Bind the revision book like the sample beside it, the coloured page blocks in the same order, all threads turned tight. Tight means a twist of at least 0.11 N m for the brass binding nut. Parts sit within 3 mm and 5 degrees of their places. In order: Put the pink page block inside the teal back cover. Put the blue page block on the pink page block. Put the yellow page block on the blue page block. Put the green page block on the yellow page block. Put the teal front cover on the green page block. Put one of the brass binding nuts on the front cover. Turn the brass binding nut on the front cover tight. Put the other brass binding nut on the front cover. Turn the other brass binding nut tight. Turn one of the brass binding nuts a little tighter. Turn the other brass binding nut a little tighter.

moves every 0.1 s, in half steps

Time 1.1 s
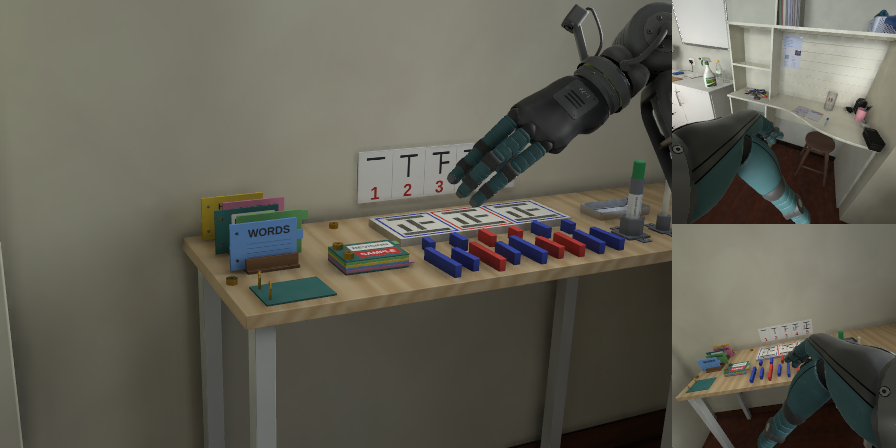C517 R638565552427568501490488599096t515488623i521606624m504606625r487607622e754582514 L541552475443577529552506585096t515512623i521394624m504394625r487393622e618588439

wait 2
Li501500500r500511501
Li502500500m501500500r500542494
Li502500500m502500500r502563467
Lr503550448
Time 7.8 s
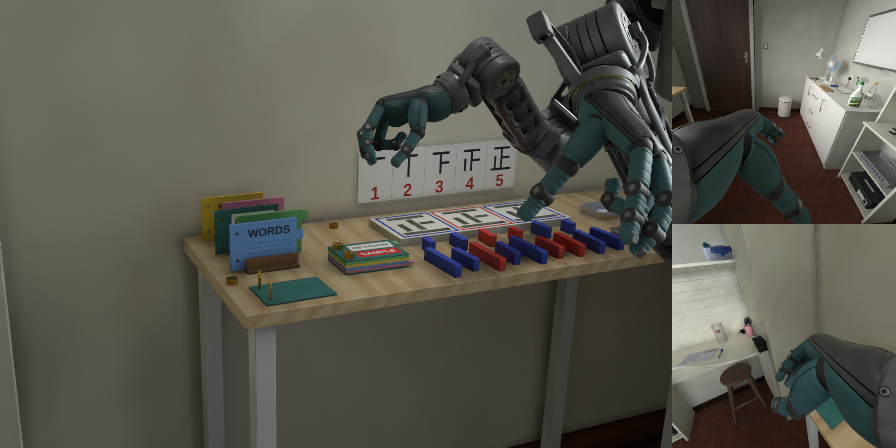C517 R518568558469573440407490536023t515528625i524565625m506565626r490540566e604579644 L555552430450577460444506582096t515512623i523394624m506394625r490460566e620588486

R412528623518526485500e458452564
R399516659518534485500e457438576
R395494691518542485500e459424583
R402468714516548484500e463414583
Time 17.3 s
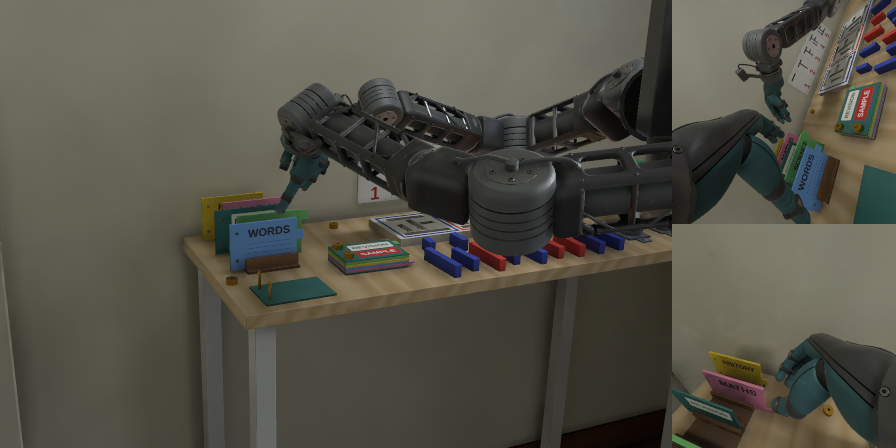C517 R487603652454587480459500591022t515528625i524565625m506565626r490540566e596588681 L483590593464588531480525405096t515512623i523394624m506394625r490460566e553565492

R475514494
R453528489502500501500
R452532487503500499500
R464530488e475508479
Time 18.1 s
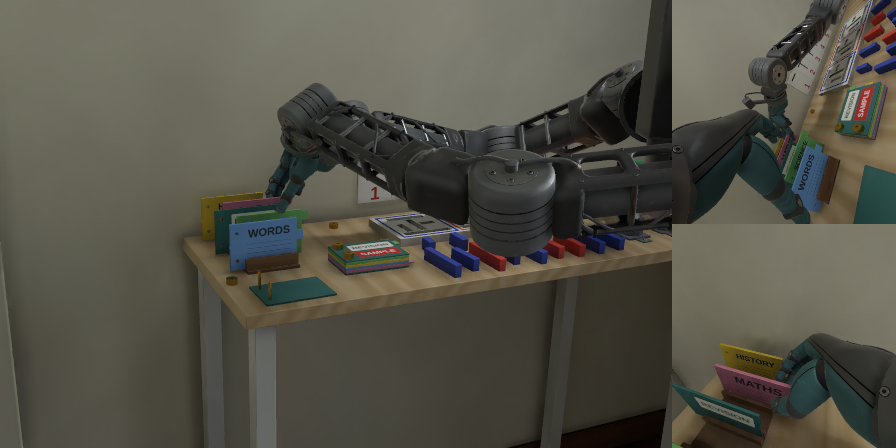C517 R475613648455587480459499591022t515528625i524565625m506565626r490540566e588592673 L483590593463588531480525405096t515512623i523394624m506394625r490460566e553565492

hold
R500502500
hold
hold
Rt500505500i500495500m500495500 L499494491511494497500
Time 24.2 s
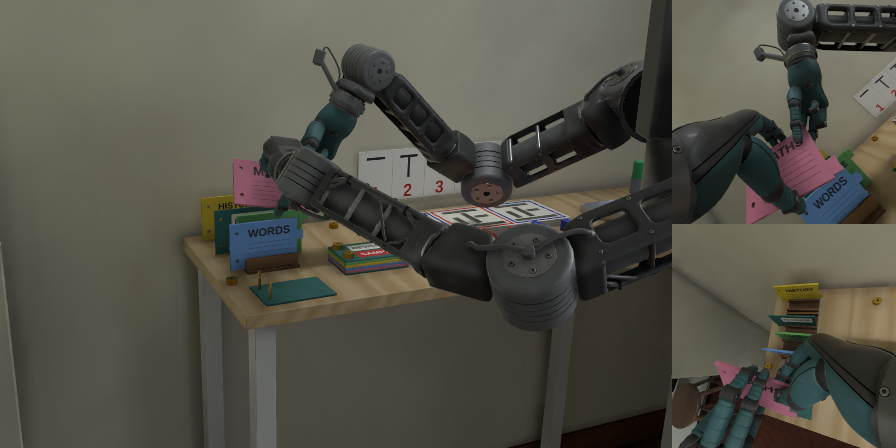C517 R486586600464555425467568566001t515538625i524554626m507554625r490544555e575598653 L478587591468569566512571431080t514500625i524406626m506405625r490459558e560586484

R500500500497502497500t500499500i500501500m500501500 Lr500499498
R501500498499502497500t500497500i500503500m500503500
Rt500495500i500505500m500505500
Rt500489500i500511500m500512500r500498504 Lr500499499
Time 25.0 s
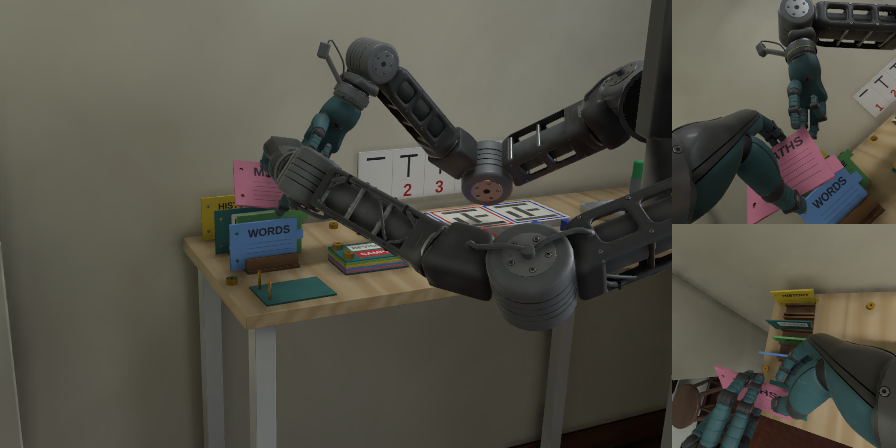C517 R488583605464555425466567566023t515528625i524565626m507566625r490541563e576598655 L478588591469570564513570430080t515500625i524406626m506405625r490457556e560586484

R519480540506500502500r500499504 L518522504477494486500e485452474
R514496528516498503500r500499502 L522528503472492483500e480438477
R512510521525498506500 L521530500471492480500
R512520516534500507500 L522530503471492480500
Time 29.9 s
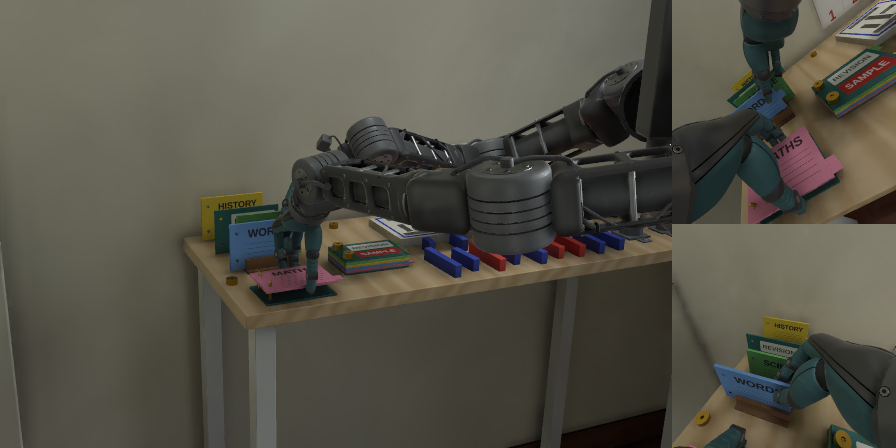C517 R482614615454587480459499591002t515537626i525554627m506554626r490540566e579596661 L487624585496600500543501410081t515501625i524405626m506405625r490457556e553566493

Rt500506498i498495498m500499499 L502502501
Rt501512496i498494498m500499498r500500498
Rt501516495i499494498m499497497r500500497 L499508502
Rt501514495i499493497r500500497 L497512501
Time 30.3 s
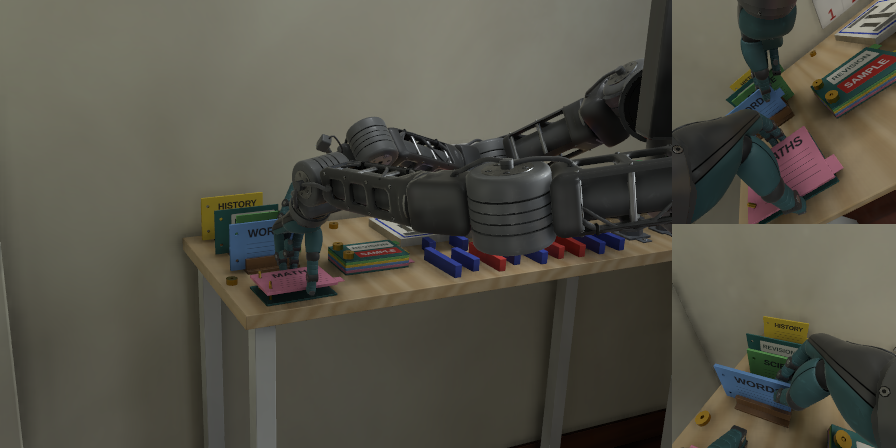C517 R482614615454587480459499591001t515538625i524553626m506554625r490540563e579596661 L487626585496600500543501410081t515501625i524405626m506405625r490457556e553567493

Ri498492497m500495498r500500497 L500514500
Rm500495498r500500497 L500512500
Rt501513496r500500497 L501508498
hold
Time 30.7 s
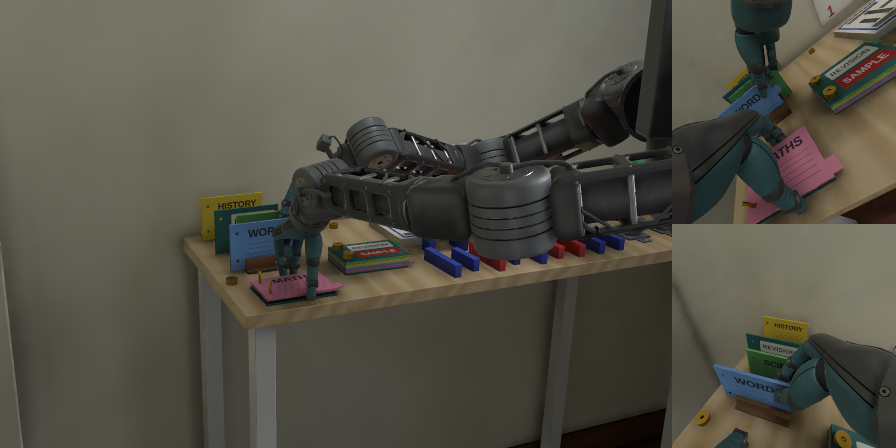C517 R482614615454587480459499591000t515538625i524553626m506554625r490540560e579596661 L487628585496600500543501410081t515501625i524405626m506405625r490457556e554568493

Rr500501497
L500500500
Lt500493500i500504500m500504500
Rr500501499 L500500500500504500500t500498500i500501500m500501500
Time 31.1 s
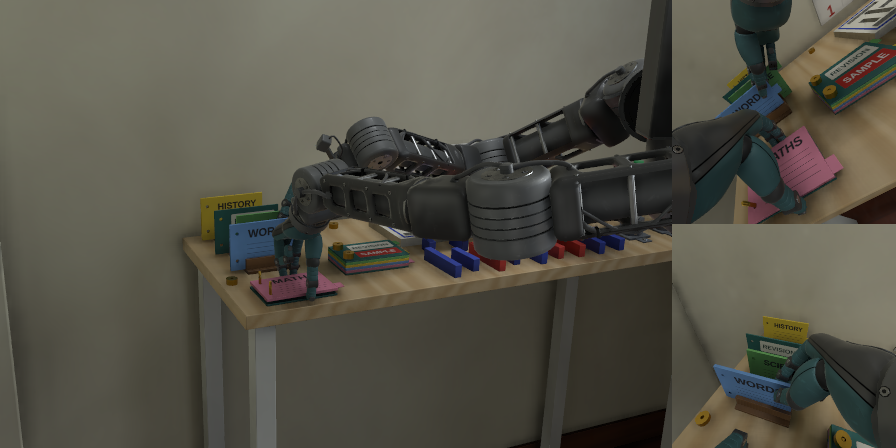C517 R482614615454587480459499591000t515538625i524553626m506554625r490541557e579596661 L487628585496600500543501410081t515501625i524405626m506405625r490457556e554568493

L500500500500506500500t500501500i500499500m500499500
Lt500503500i500496500m500496500
Rr500501499 L499496502t500504500i500496500m500495500
L500478500500498500500t500508499i500492499m500491500r500502504e498482493
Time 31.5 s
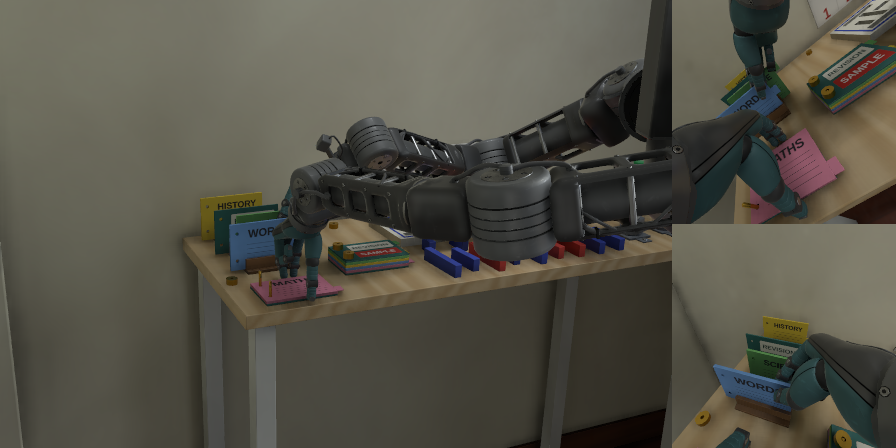C517 R482614615454587480459499591000t515538625i524553626m506554625r490543556e579596661 L487627585496600500541501409090t515506625i524400625m506400626r490457556e554569493

R500496500 L498458499502494501500r500503506e495472488
R500476500 L498450499r500502508e499472485
R500450500 L498450499505500504500e496480486
R500426500 L499450497512504508500t500501500r500500504e499490470
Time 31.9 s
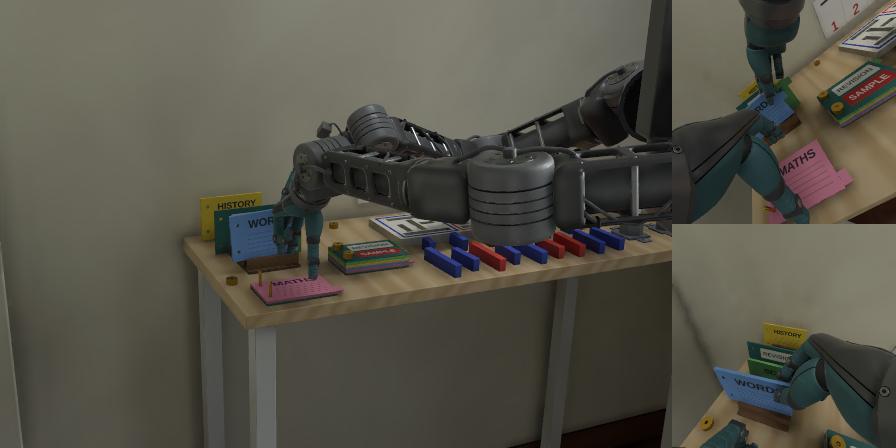C517 R482607616454587480459499591000t515538625i524553626m506554625r490543556e578595661 L487616585494600503542505410096t515511623i524395625m506394626r490460564e553563491

R501412498 L496448494522506511500e505500453
R502412494496500499500 L496450492527508515500
R502422494490500497500 L495452490529508515500
R504450489480500496500 L496450492531508516500
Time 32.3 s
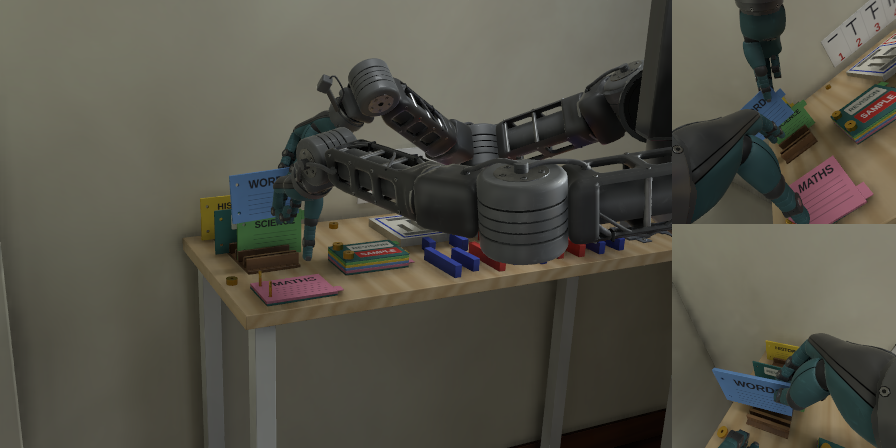C517 R482589614455586476459504591000t515538625i524553626m506554625r490543556e573589659 L486605584484596523536528411096t515511623i524395625m506394626r490460566e554565480

R505476485470500495500 L496452494531508516500
R507494479466500493500 L496452492530508518500
R507498479464502493500e502512492 L496452492530508518500
R507498479464502493500 L496452492531508516500
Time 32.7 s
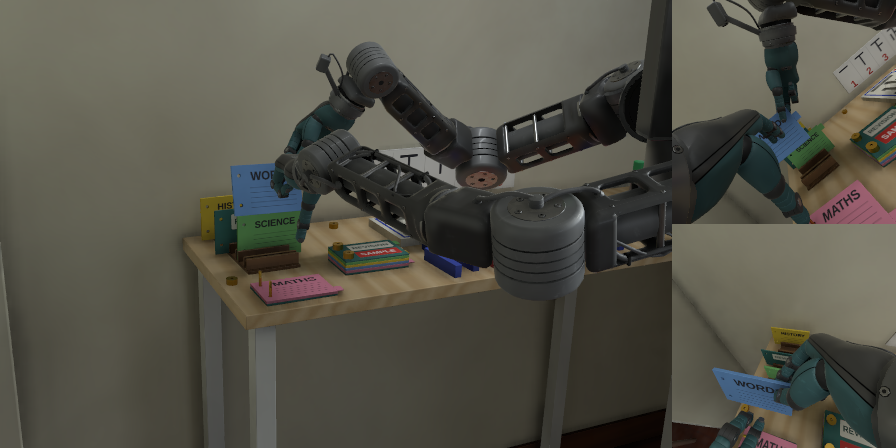C517 R483587609459579455461529587000t515538625i524553626m506554625r490543556e572591657 L484594583474585545525551418096t515511623i524395625m506394626r490460566e557571472

R507500479463500492500 L494452494531508516500
R507500479463500492500 L495454496531508516500
R507500479464502493500 L496456494529506515500
R507500479464502493500 L495466496521506513500e513534504
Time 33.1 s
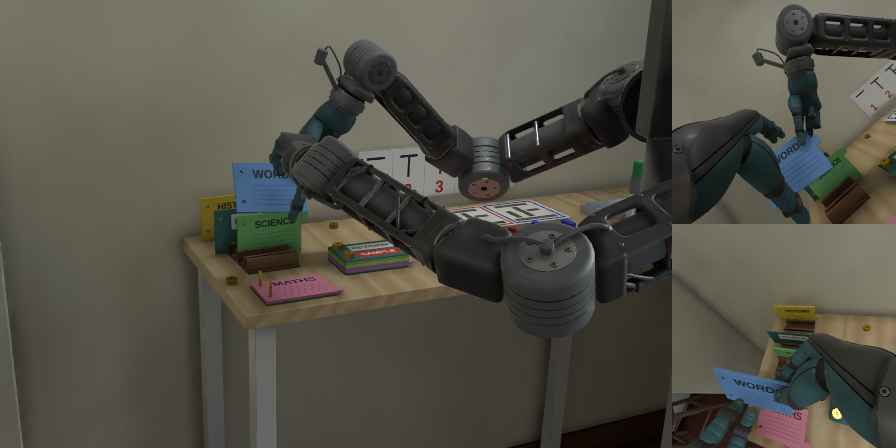C517 R485587604462566435464554576000t515538625i524553626m506554625r490543556e574595654 L483584582467570563514570430096t515511623i524395625m506394626r490460566e560582471

R507500479466500493500 L497478497514504509500
R505498485474500496500 L498490499
R503500490482500496500 L500498500504500501500
R502500494490500497500 L500500500
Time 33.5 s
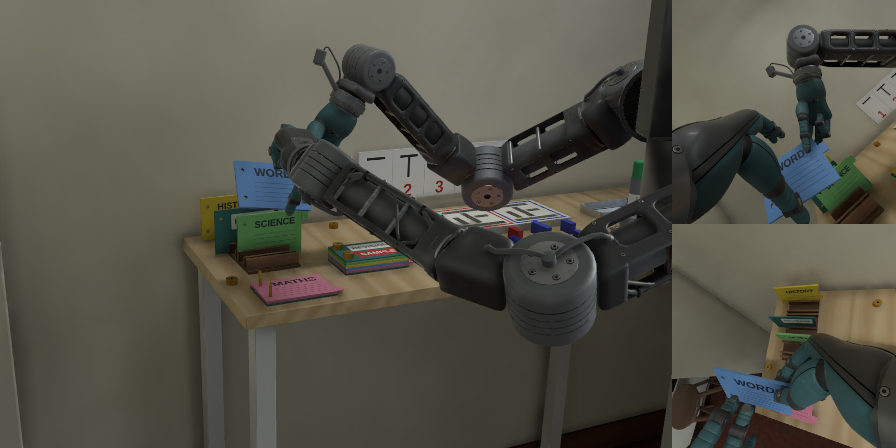C517 R486586600464555425466567566000t515538625i524553626m506554625r490543556e575599651 L482581582466566567512574433096t515511623i524395625m506394626r490460566e562585472

hold
hold
hold
L491510522498494499500
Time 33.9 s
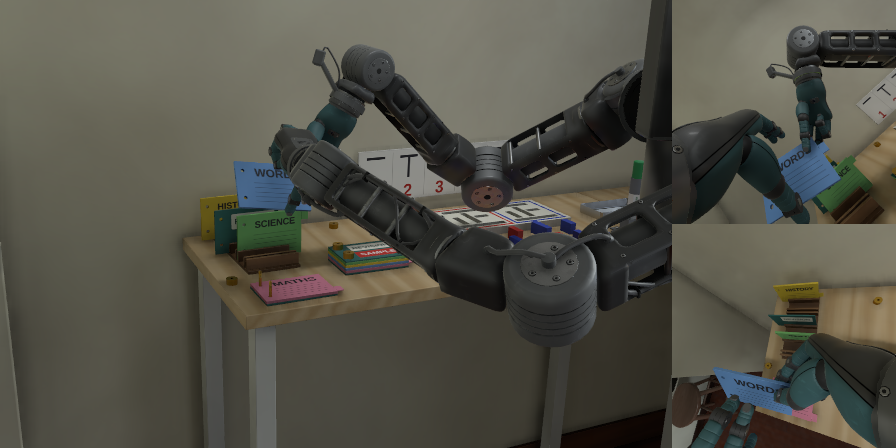C517 R486586600464555424467568565000t515538625i524553626m506554625r490543556e575600651 L482582582466566567512573433096t515511623i524395625m506394626r490460566e562585472

L485522541497488501500
L484524543497490501500
L486520529500494500500
L491514516
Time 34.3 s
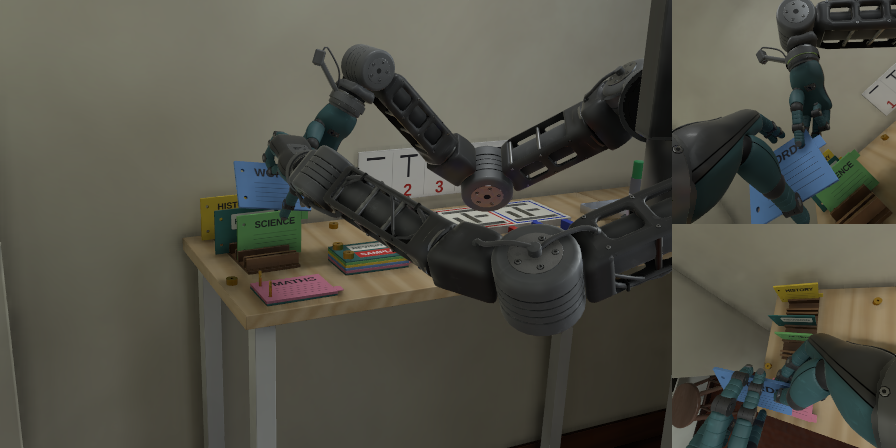C517 R486586600464555425467568565000t515538625i524553626m506554625r490543556e575600651 L479586590462567564516573433096t515511623i524395625m506394626r490460566e560584478

L494510506
hold
hold
hold
hold
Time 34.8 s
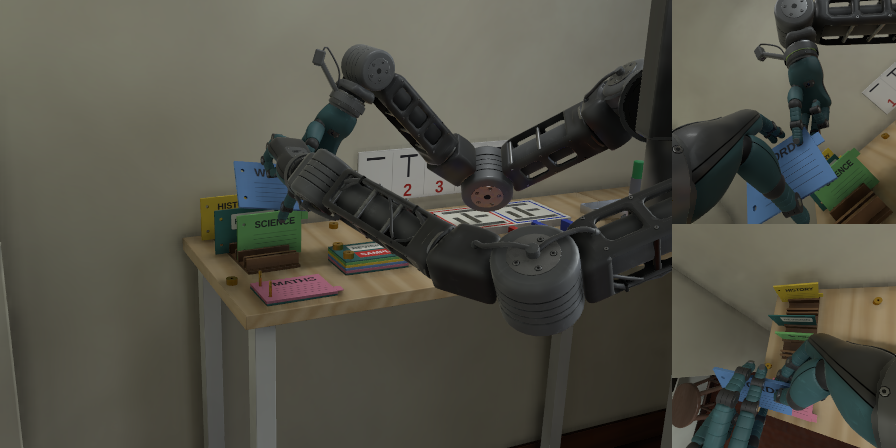C517 R486586600464555425467568565000t515538625i524553626m506554625r490543556e575600651 L478587591462567564516573433096t515511623i524395625m506394626r490460566e560585480

L500500500499502504500t500494501i500507501m500511500
hold
L502500501501502504500t500493501i500506500m500504500
Li500504500m500503500
